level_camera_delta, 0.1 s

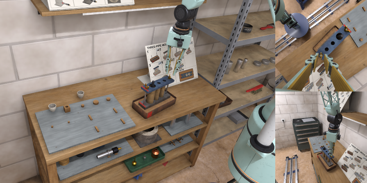R 280 718 1206, -1 100 0, -97 -1 23, 26. Camera 947, 7 59 80, 99 -11 0

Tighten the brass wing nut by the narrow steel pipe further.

R500504500500499500500
